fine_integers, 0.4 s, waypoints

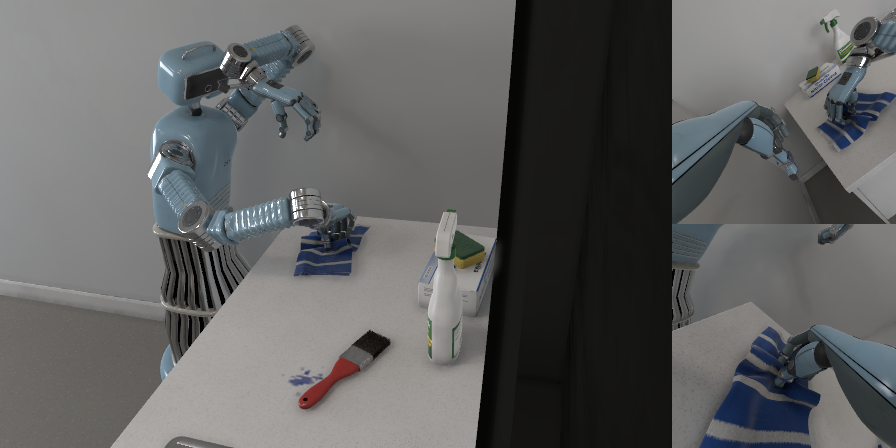R 583 -266 16, 0 1 -100, -3 100 1, 12, tips 16 74 127, 25 103 127, 6 102 127, -11 102 122, -28 104 106. L 440 -80 223, 0 0 -100, -100 9 0, 59, tips 16 -51 128, 25 -127 127, 7 -127 127, -11 -128 123, -27 -131 106. Camera 1051 -1419 758, -32 81 -49, 95 32 -8
58251,-26567,1619,-547,31395,83,1159,1596,7434,12696,2494,10270,12687,615,10215,12714,-1104,10225,12245,-2799,10393,10611,44042,-7999,22318,21185,-23178,75,5949,1621,-5117,12780,2477,-12711,12699,655,-12722,12717,-1104,-12794,12263,-2717,-13061,10633

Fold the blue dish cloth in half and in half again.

58239,-26643,1380,-550,31422,52,269,1576,7674,12677,2499,9477,12741,615,9414,12709,-1103,9412,12241,-2707,9483,10614,44073,-8031,22306,21186,-23176,69,5975,1628,-5089,12778,2484,-12743,12737,653,-12681,12719,-1107,-12776,12263,-2715,-13044,10637
